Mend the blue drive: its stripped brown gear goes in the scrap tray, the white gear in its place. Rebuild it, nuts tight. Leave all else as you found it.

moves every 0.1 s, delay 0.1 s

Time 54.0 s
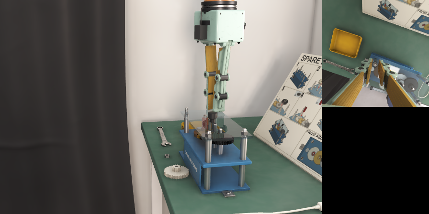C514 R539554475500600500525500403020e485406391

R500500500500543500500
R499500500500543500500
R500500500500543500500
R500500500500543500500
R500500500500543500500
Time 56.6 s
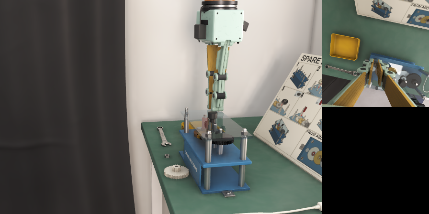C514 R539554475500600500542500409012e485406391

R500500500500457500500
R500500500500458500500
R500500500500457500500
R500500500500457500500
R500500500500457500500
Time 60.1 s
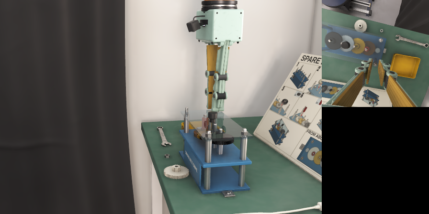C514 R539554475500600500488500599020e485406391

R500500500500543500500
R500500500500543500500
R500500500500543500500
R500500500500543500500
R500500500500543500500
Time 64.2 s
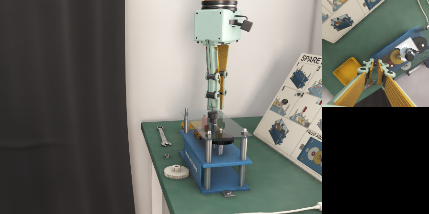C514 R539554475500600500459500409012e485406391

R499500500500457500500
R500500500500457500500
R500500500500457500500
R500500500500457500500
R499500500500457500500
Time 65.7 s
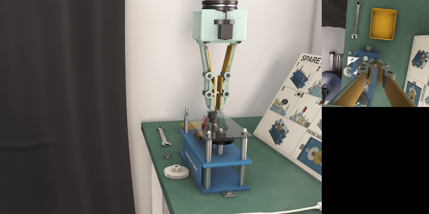C514 R539554475500600500594500534012e485406391

R500500500500457499500
R500500500500457500500
R500500500500458500500
R500500500500458500500
R500500500500457499500
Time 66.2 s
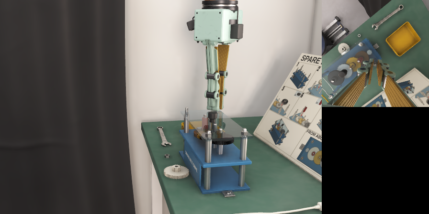C514 R539554475500600500544500590012e485406391

R500500500500457500500
R500500500500457500500
R500500500500457500500
R500500500500457500500
R500500500500457500500
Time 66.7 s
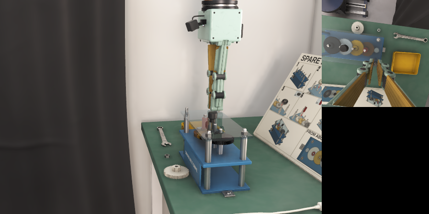C514 R539554475500600500468500595012e485406391

R500500500500457500500
R500500500500464499510
R500500500500481500508
R500500500500495500500
hold
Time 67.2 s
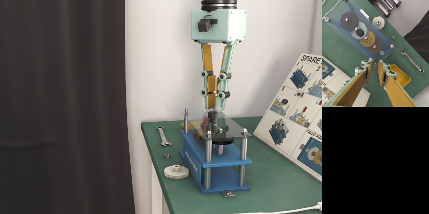C514 R539554475500600500427500569020e485406391

R500499500500508500500
R500499500500525500500
R500500500500538500500
R500500500500543500500
R500500500500544500500
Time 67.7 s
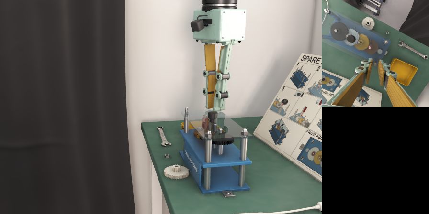C514 R539553475500600500466500594020e485406391

R500500500500544500500
R500500500500543500500
R500500500500543500500
R500500500500543500500
R500500500500543500500
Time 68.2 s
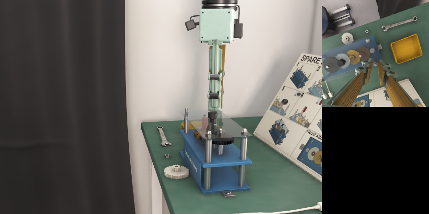C514 R539553475500600500542500591020e485406391

R500500500500543500500
R499500500500544500500
R499500500500544500500
R500500500500543500500
R500500500500543500500
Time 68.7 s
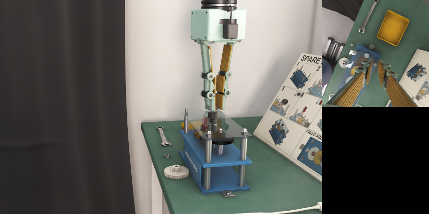C514 R539553475500600500594500534020e485406391

R500500500500543500500
R500500500500543500500
R500500500500543500500
R500500500500543500500
R500500500500543501500
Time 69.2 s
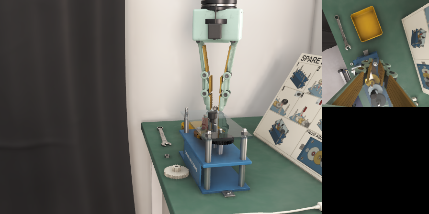C514 R539553475500600500591500458020e485406391

R500500500500536501480
R500501500500519500500
R500500500
R500500500500500500500
hold
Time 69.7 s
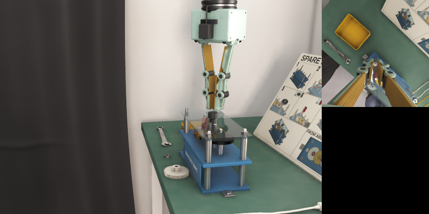C514 R539554475500600500572500431012e485406391

hold
hold
hold
R500500500500483500500
R500500500500466500500
R500500500500458500500
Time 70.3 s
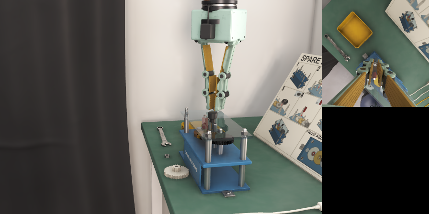C514 R539554475500600500586500449012e485406391

R500500500500458500500
R500500500500459500500
R500500500500459500500
R500500500500458500500
R500500500500458500500
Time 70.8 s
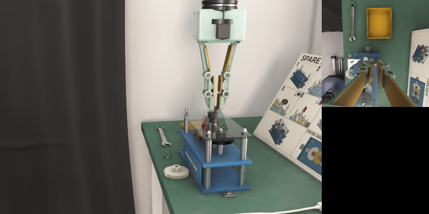C514 R539554475500600500597500522012e485406391

R500500500500458500500
R499500500500458500500
R499500500500458500500
R499500500500458500500
R500500500500459500500
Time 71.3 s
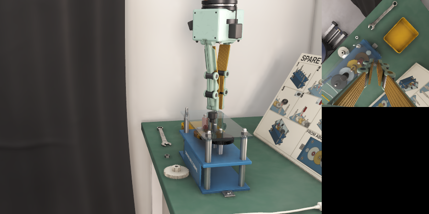C514 R539554475500600500555500584012e485406391

R499500500500459500500
R499500500500458500500
R499500500500458500500
R499500500500458500500
R499499500500458500500
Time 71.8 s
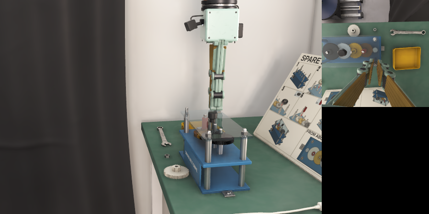C514 R539553475501600500483500598012e485406391

R499498500500458501500
R500497500500461501500
R500498500500475500500
R500499500
R500500500500499500500
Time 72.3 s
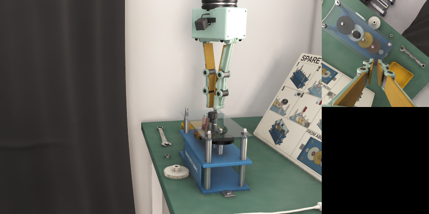C514 R539553475500600500435500576012e484405391

hold
hold
hold
hold
R500493500500501500500
R500485500500504500500
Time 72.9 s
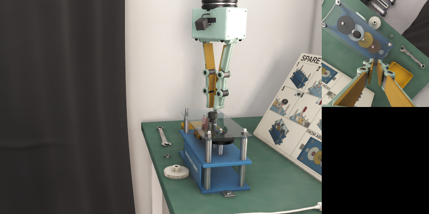C514 R539552475500600500436500577012e485405391

R499478500500516500500
R498479501500529500500
R497486502499538500500
R496494504499541500500
R495500506499541500500
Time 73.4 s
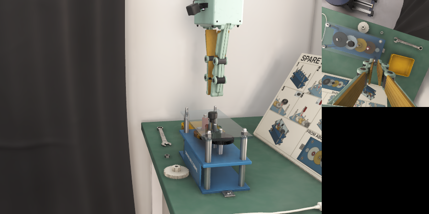C514 R538544476500600500482500598012e482401389

R493501507500541500500
R492500507500541500500
R491500508501541500500
R490500509501541500500
R488500510500540500500
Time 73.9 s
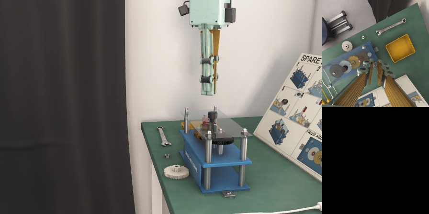C514 R533544480500600500553500585012e480402391

R487500511500540500500
R486501512500539501500
R486500513500539501500
R487503513501540500500
R486509513500540500500
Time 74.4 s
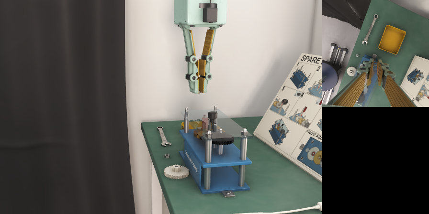C514 R527544486500600500596500528012e476404395

R486520511501539500500
R488531511501540500500
R489540510501541500500
R490544509501541500500
R491546508501541500500
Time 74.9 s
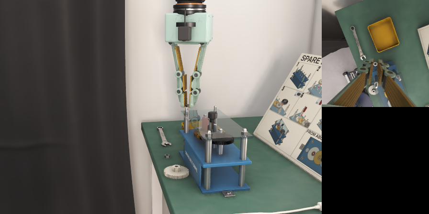C514 R520560491500600499590500457012e475414402

R492546507501541500500
R494544505501542500500
R495542504501542500500
R497533503501538500500
R498523502501533499500
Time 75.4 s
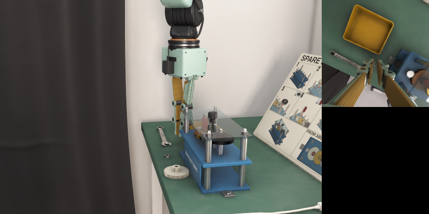C514 R517582494499600499538500407012e476427410

R499514500501522499500
R500508500501510500512
R500503500500503500500
hold
hold
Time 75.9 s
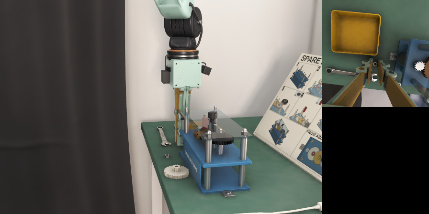C514 R517586494500600500517500402024e476429411

hold
hold
R500493500
R500483500500502500500
R500468500500510500500
R500458500500518500500
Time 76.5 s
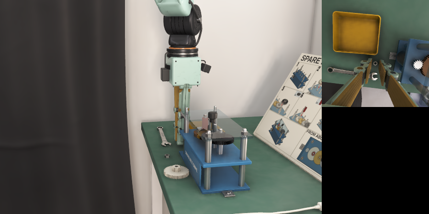C514 R517582494500600500515500401024e475425409

R500452500500526500500
R501451497499530500500
R505452490499532501500
R510453480499532501500
R516452465500532501500
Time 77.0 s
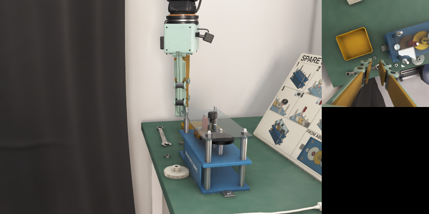C514 R518558492500600501466501406024e473408400

R520455454499531501500
R523465447499531501500
R524479445498532501500
R524491444498532501500
R525497445498531501500
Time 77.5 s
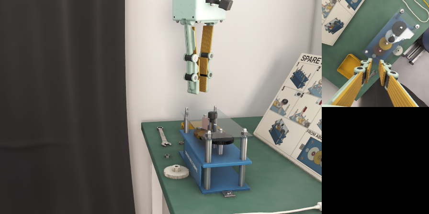C514 R529540467500600502420501440024e477389380

R525500444498531501500
R525501444498532500500
R524500445498532500500
R523501447498531500500
R520506454498531500500
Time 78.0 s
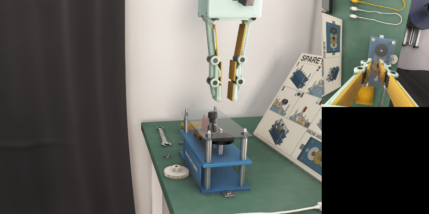C514 R542539439500600502400500493024e484380365

R515513465498530500500
R509524480498523500500
R505532491498515500500
R501529497498507500500
R500520499
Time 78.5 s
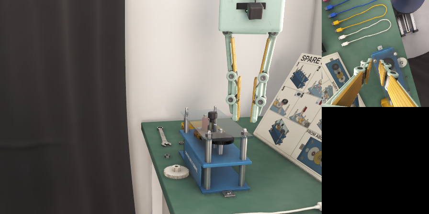C514 R548550426499600501406499534024e491384364

R500510500
R500507501500500499476
hold
hold
R500501500
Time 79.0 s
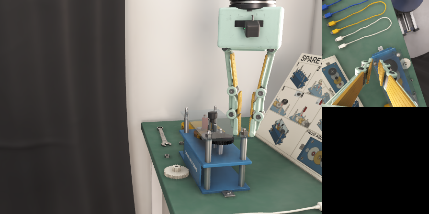C514 R548554426500600500406500534012e492385365

hold
hold
R500501500500483500500
R500501500500466500500
R500501500500458500500
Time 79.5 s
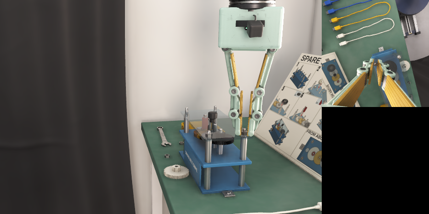C514 R548554426500600500401500512012e492385365

R500501500500458500500
R500501500500458500500
R500501500500458500500
R500501500499458500500
R500501500499458500500
